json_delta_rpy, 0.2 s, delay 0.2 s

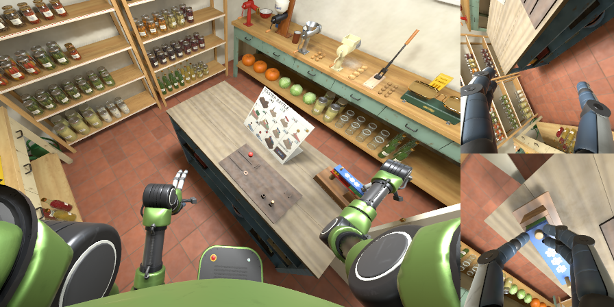R 441 -648 179, -1 3 -100, -19 98 3, 22, tips 0 -21 146, 12 18 147, -12 18 147. L 371 220 271, 69 0 -72, -72 0 -69, 126, tips 0 75 145, 12 -74 147, -12 -74 147. Base. Camera 102 2 987, 54 3 -84, 6 -100 0

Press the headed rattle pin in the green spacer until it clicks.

{"right": {"position": {"x": -1.5, "y": 11.8, "z": -2.1}, "rotation": {"roll": -0.6, "pitch": 0.0, "yaw": 0.0}, "grip": 0.16}, "left": {"position": {"x": -0.3, "y": 0.1, "z": 0.1}}}
